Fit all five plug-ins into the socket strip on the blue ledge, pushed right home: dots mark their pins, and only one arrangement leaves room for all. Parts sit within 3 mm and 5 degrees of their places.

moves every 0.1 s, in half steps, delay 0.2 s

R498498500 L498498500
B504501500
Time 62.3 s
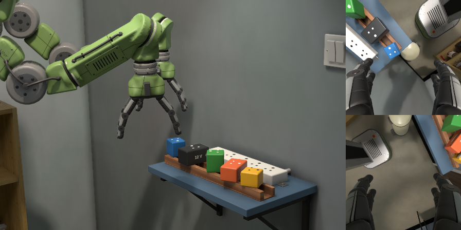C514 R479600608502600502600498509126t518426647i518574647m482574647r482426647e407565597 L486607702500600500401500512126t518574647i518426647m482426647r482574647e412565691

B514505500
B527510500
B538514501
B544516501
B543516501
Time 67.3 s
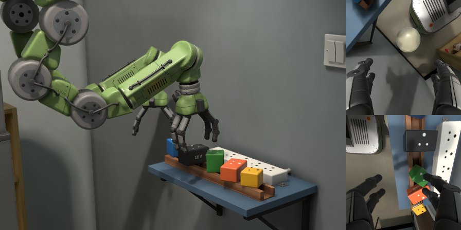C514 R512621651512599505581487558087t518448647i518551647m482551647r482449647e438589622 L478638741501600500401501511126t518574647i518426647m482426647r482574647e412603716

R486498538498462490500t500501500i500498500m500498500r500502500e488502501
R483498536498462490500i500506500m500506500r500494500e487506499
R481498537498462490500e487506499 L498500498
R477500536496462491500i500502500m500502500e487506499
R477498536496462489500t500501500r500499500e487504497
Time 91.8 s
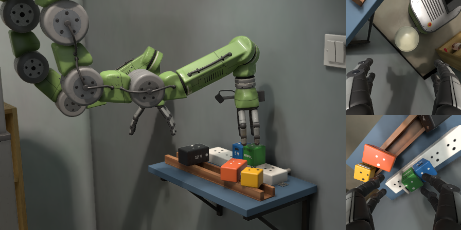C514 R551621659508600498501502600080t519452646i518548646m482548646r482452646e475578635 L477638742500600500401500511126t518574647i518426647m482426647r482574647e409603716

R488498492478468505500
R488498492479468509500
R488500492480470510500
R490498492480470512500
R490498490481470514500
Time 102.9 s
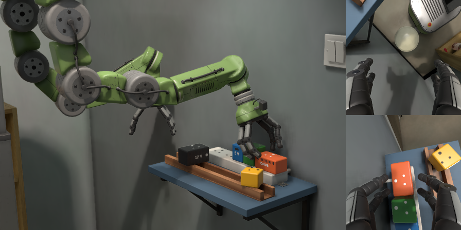C514 R562629654535589472415519451068t519458646i518541646m482542647r482459646e470580638 L477638742500600500401500511126t518574647i518426647m482426647r482574647e409603716

R486486472531522493500
R486490470534522495500
R486492470535522499500
R486494470533522501500
R486496470532522505500
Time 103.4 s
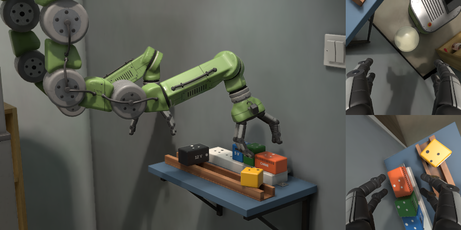C514 R559625647539592492410536477075t519455647i518545646m482546646r482455646e463585629 L477638742500600500401500511126t518574647i518426647m482426647r482574647e409603716

R486498472532522507500
R486498472531524510500
R486498470529524512500
R485498468528524515500
R483500469528524517500
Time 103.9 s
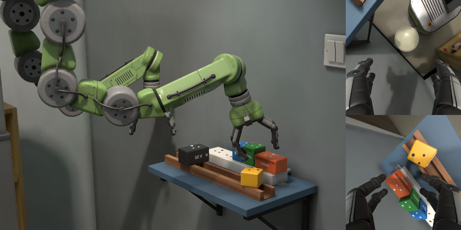C514 R556625640535593511406535507075t519455647i518545646m482546646r482455646e460587623 L477638742500600500401500511126t518574647i518426647m482426647r482574647e409603716

R483500467526524517500
R482502465525522519500
R482504465521522520500
R484506465516520519500
R486510472512514516500
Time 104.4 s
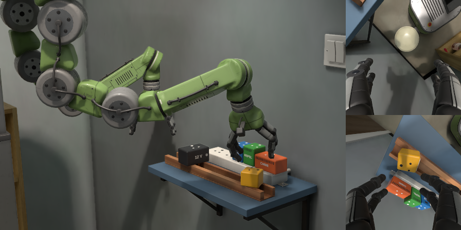C514 R552625632525593528407516533075t519455647i518545646m482546646r482455646e461587617 L477638742500600500401500511126t518574647i518426647m482426647r482574647e409603716

R488512480506510511500
R492508490503506505500
hold
hold
hold
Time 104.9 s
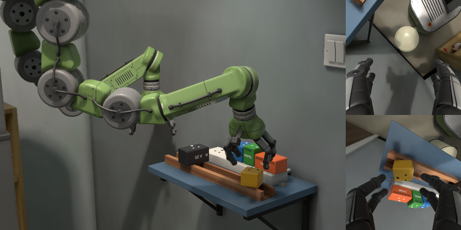C514 R549628626518592534411501545075t519455647i518545646m482546646r482455646e462586614 L477638742500600500401500511126t518574647i518426647m482426647r482574647e409603716

R498514500498500500500t500505500i500495500m500495500r500505500
R498530500
R498542500t500505500i500495500m500495500r500505500
R498542500500500500500t500505500i500495500m500495500r500505500
R498536500t500505500i500495500m500495500r500505500
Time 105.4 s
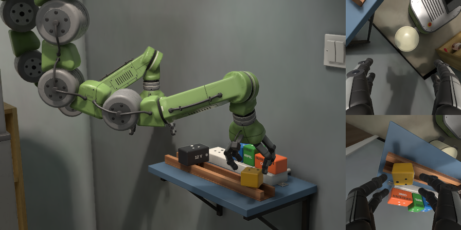C514 R549632626517593533411500545067t519459647i518542646m482542646r482458646e462587614 L477638742500600500401500511126t518574647i518426647m482426647r482574647e409603716

R498524500t500505500i500495500m500495500r500505500
R496512501500500500500t500505500i500495500m500495500r500505500
Rt500505500i500495500m500495500r500505500
Rt500505500i500495500m500495500r500505500
Rt500505500i500495500m500495500r500505500
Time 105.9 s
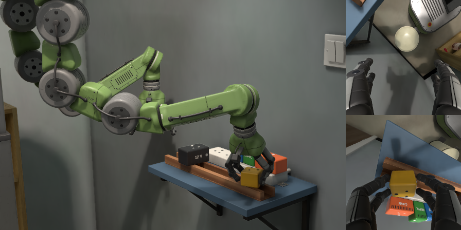C514 R549639626517593534411500545054t519466647i518535646m482535646r482465646e462590614 L477638742500600500401500511126t518574647i518426647m482426647r482574647e409603716

Rt499500500i500500501m500495500r500505500
Rt500504499i500494499m500494499r500505499
Rt500510498i500484497m500485497r500514497
Rt500517495i500476493m500477493r500523493
R498494500t500517495i500476493m500476493r500524493
R498476500500496500500
R498456500500490500500
R498430502500482500500
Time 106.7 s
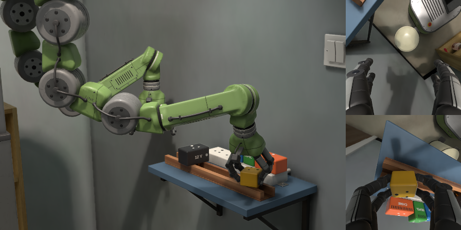C514 R549639626517593533411500545046t519470646i518532646m482531646r482469646e462590614 L477638742500600500401500511126t518574647i518426647m482426647r482574647e409603716

R498414509500476500500
R497408525500468500500
R495416546500464500500
R491434563500460500500
R490454576500460500500
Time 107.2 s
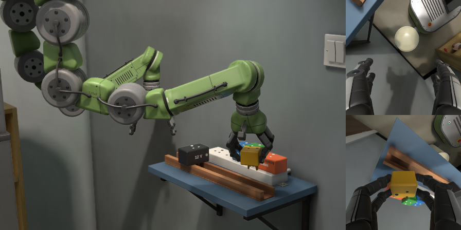C514 R548622628511593536404500529046t519470646i518532646m482531646r482469646e467582614 L477638742500600500401500511126t518574647i518426647m482426647r482574647e409603716

R488474580500460500500
R491486582500462500500
R489494582500462500500
R489496582502460500500
R489498584502460500500
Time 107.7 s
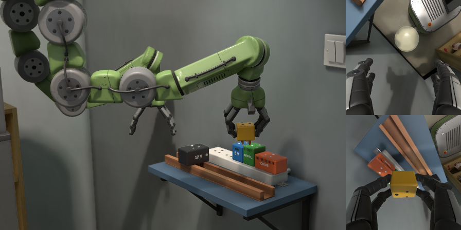C514 R546611647498593537400500494046t519470646i518532646m482531646r482469646e473573620 L477638742500600500401500511126t518574647i518426647m482426647r482574647e409603716

R488498586500462500500e525470542 Le502502502
R487502593500462500500e526470546
R486508597502462500500
R488522588502468500500
R491534572502474498500
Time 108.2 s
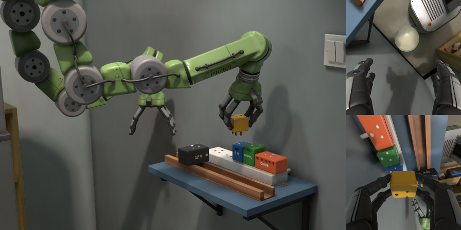C514 R544611670484593534409499459046t519470646i518532646m482531646r482469646e479567631 L477638742500600500401500511126t518574647i518426647m482426647r482574647e409603716

R493538542500484498500
R495536515500490500500
R498522500502496500500
hold
hold
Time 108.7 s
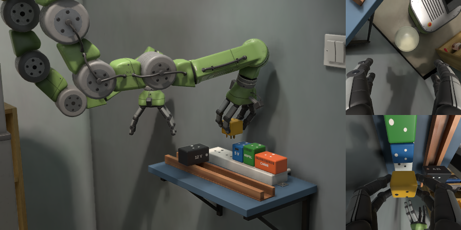C514 R542620685477593529419499441046t519470646i518532646m482531646r482469646e483567639 L477638742500600500401500511126t518574647i518426647m482426647r482574647e409603716

hold
R498510498500498498500
R498522498500496498500
R498528498
R498526498
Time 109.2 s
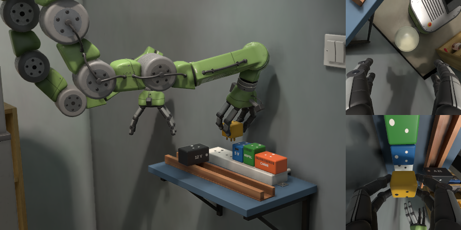C514 R542622685478593530420500440046t519470646i518532646m482531646r482469646e483568639 L477638742500600500401500511126t518574647i518426647m482426647r482574647e409603716

R498526498
R496526499
R498526500
R498526498
R498520498
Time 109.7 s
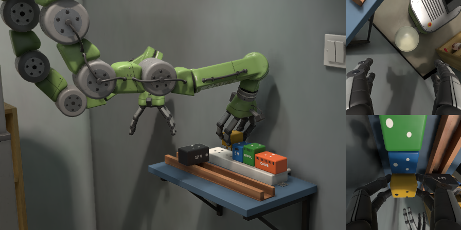C514 R542629685478593530421500439046t519470646i518532646m482531646r482469646e483571639 L477638742500600500401500511126t518574647i518426647m482426647r482574647e409603716

R498516498
R498514500
R498514500
hold
R498504498
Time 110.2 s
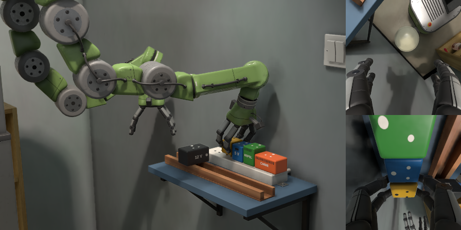C514 R542635685477593530421500439046t519470646i518532646m482531646r482469646e483573639 L477638742500600500401500511126t518574647i518426647m482426647r482574647e409603716

hold
hold
R498510500t500520494i499471490m499472491r499528491
R498518500t500531487i500456479m500457480r500543480
R498524498t500536484i500450473m500451474r500549474
R498524498
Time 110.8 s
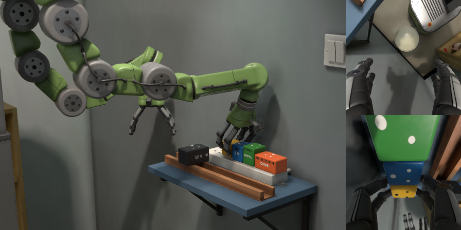C514 R542637685478593530421500439046t519470646i518532646m482531646r482469646e483574639 L477638742500600500401500511126t518574647i518426647m482426647r482574647e409603716

R498524498
R498522498i500450475m500451475
R498514498
R498504498
R498502498
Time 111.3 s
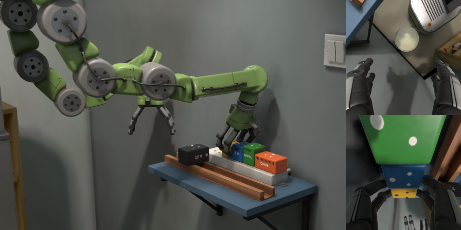C514 R542638685478593530421501439044t519471646i518531646m482531645r482470645e484574639 L476637742500600500401500511126t518574647i518426647m482426647r482574647e410603716

hold
hold
R498500498t500528490i500460484m500461484r500539484
Rt500510498i500485497m500485497r500515497
R498498498t500499500i500500501m500500501r500500501
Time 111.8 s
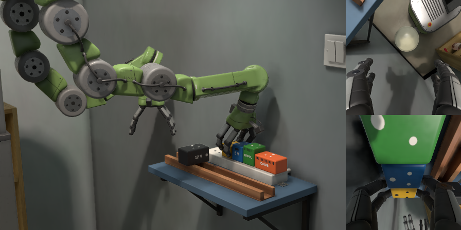C514 R542638685478593530421500439044t519471646i518531646m482530646r482470646e483574639 L477638742500600500401500511126t518574647i518426647m482426647r482574647e410603716

R498496498500498500500t500499500i500501500m500501500r500499500
R496488499501494496500t500498500i500501500m500501500r500499500
R496478499504490491500i500501499m500502499r500499499
R491468498509482486500t500495500i500505500m500505500r500496500
R489464496511478483500t500489500i500511500m500511500r500489500
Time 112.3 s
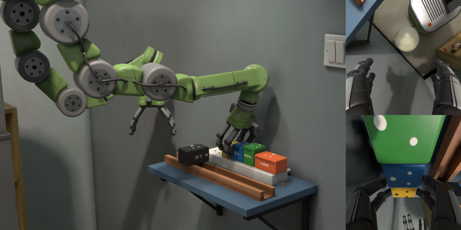C514 R542637685478593529422501438050t519468646i518534647m482533646r482467646e483574639 L477638742500600500401500511126t518574647i518426647m482426647r482574647e409603716

R485466495510474479500t500488500i500513500m500511500r500486500
R481468496510472478500t500491500i500508500r500490500
R479474496509470476500r500496500
R477478497509470476500m500502500
R474482495507472476500
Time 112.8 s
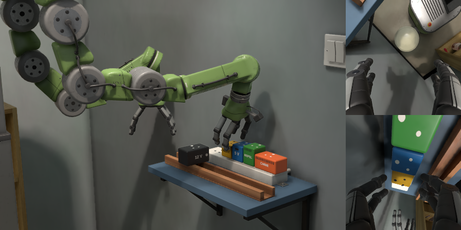C514 R539629684487593534437519424074t519456646i518546647m482544646r482454646e475577636 L477638742500600500401500511126t518574647i518426647m482426647r482574647e409603716

R474486493505472474500
R474488493502472473500
R472492496502472473500
R472494496500472473500
R472496494498472474500
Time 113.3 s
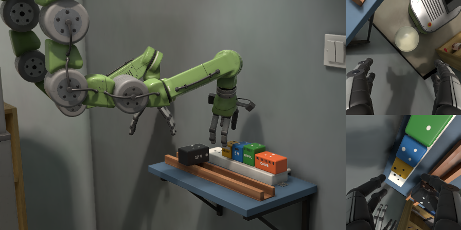C514 R534625683500593537465535413075t519455646i518546646m482545646r482454647e463582632 L477638742500600500401500511126t518574647i518426647m482426647r482574647e410603716

R472496494497472474500
R472498496496474472500
R472498496494474473500
R472498494492474473500
R472498494490472473500
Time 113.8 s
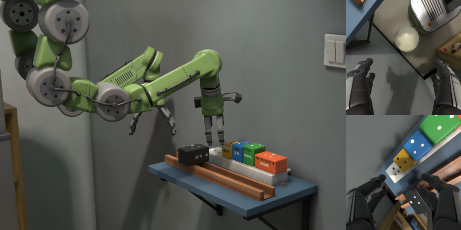C514 R527623682513592537497538408075t519455646i518546646m482545646r482454647e450586628 L477638742500600500401500511126t518574647i518426647m482426647r482574647e410603716

R470502494488472474500
R470500494488474474500
R470502494487476476500e455502483
R468502495485476477500e457500481
R466504493483474477500e459502480
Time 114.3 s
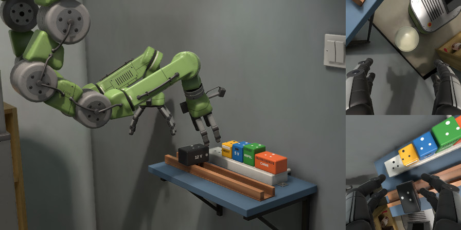C514 R521623680527590534528527408075t519455646i518546646m482545646r482454647e438589624 L477638742500600500401500511126t518574647i518426647m482426647r482574647e410603716

R466504493483476479500e461504480
R468506495484480483500e465504479
R472510496487486486500e474504483
R481512496492490490500e481504488
R489508498495494495500e490502492
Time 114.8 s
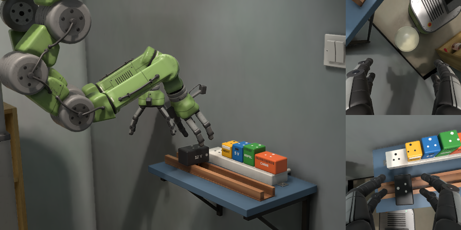C514 R513625678538588528550506414075t519455646i518546646m482545646r482454647e428589619 L477638742500600500401500511126t518574647i518426647m482426647r482574647e410603716

Re498500498
hold
hold
hold
R498518498t500503500i500497500m500497500r500503500
R500536500t500505500i500495500m500494500r500505500
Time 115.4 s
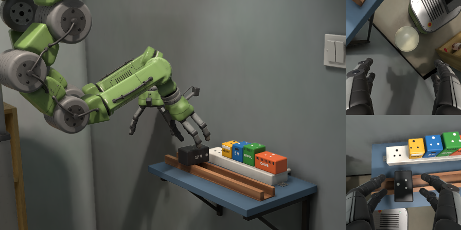C514 R511626678541588526555499416075t519455646i518546646m482545646r482454647e425590617 L477638742500600500401500511126t518574647i518426647m482426647r482574647e410603716

R500548500t500505500i500495500r500505500
R500548500502500500500t500505500i500495500m500495500r500505500
R498540498t500505500i500495500m500495500r500505500
R498528498t500505500i500495500m500495500r500505500
R498514498t500505500i500495500m500495500r500505500
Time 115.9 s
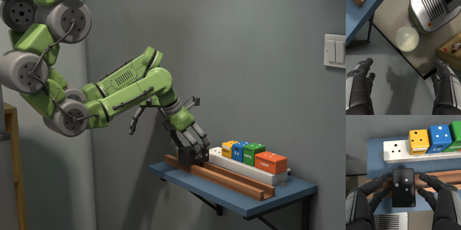C514 R511635678540588526555500416065t519460646i518541646m482540646r482459647e424592616 L477638742500600500401500511126t518574647i518426647m482426647r482574647e410603716

Rt500505500i500495500m500495500r500505500
R498500498t500505500i500495500m500495500r500505500
Rt500504500i500495500m500495500r500505500
Rt500499500i500495500m500500501r500505500
Rt499500500i500499500r500501500
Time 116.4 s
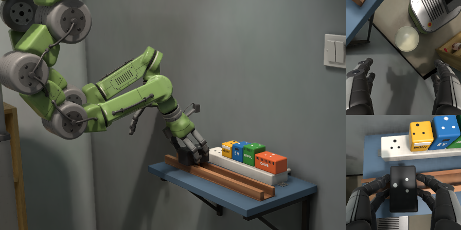C514 R511639678540587527555500416051t519467646i518534647m482533646r482466647e424593616 L477638742500600500401500511126t518574647i518426647m482426647r482574647e410603716

Rt500507499i500491498m500491498r500509498
Rt500514497i500482495m500481495r500518495
Rt500518496i500475493m500475493r500525493
hold
R498490500500504500500
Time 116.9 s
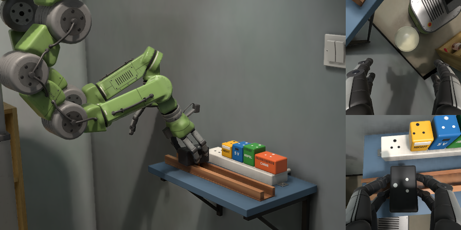C514 R511639678540588527555500416046t518469646i518532646m482532646r482469646e424593616 L477638742500600500401500511126t518574647i518426647m482426647r482574647e410603716

R498478500500510500500
R498464500500520500500
R498456500500528500500
R498452502500534500500
R499454504500536500500
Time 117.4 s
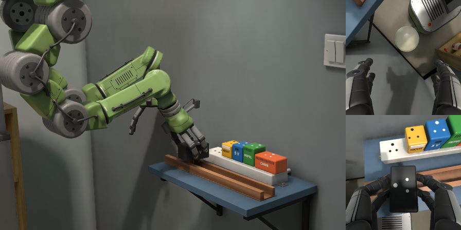C514 R511635678543588522546500411046t518470646i518531646m482531646r482470646e424593616 L477638742500600500401500511126t518574647i518426647m482426647r482574647e410603716

R501458506500538500500
R506460509500540500500
R509466512500540500500
R514472517500540500500
R517480523500540500500
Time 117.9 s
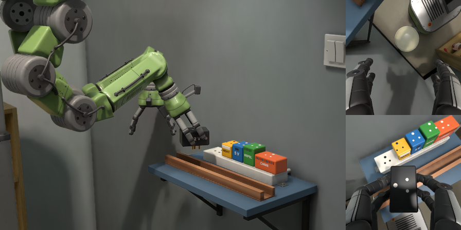C514 R512624679548588507514501401046t518470646i518531646m482531646r482470646e429590620 L477638742500600500401500511126t518574647i518426647m482426647r482574647e410603716

R520486524500540500500
R521492524498540500500
R521496524500538500500
R522498526500538500500
R524498526500540500500
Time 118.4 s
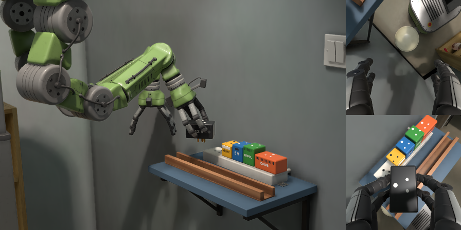C514 R517621684547588489477500403046t518470646i518531646m482531646r482470646e439586633 L477638742500600500401500511126t518574647i518426647m482426647r482574647e410603716

R524496528500540498500
R524498528500538498500
R526498527502538500500
R529496529502540500500
R529498531500538500500
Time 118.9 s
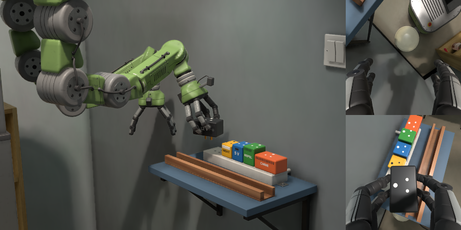C514 R524621691540587473444500417046t518470646i518531646m482531646r482470646e450581647 L477638742500600500401500511126t518574647i518426647m482426647r482574647e409603716

R529500531500534500500
R524506526502526500500
R515512515502520498500
R505512505502512498500
R500504500
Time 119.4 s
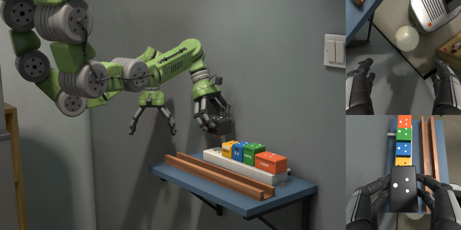C514 R531622699530588462422499437046t518470646i518531646m482531646r482470646e462573662 L477638742500600500401500511126t518574647i518426647m482426647r482574647e409603716

hold
hold
hold
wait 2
R500498498
hold
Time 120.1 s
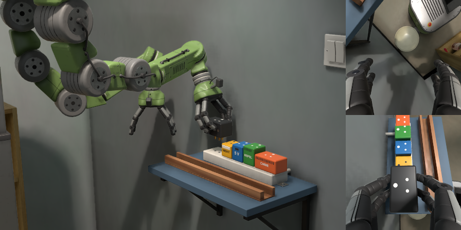C514 R531624699529587461420500440046t518470646i518531646m482531646r482470646e464573663 L477638742500600500401500511126t518574647i518426647m482426647r482574647e409603716

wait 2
R497508497
R495518497
R495526497
R498526498
R498528498
R498528498
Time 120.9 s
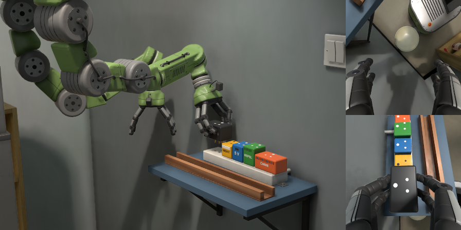C514 R531627699529587461420500440046t518470646i518531646m482531646r482470646e464575663 L477638742500600500401500511126t518574647i518426647m482426647r482574647e409603716

R498522498
R500516498
R498514498
R497514497
R498508498
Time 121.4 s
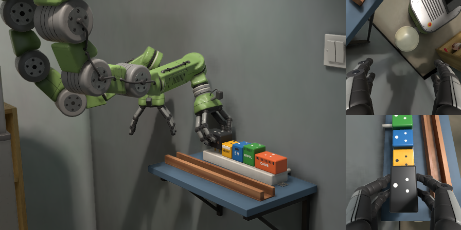C514 R531634699529587461420501440046t518470646i518531646m482531646r482470646e464578663 L477638742500600500401500511126t518574647i518426647m482426647r482574647e409603716

R497506497
R498504498500500502500
Rt500516495r500522494
hold
Rt500520493i500471491m500471491r500528491
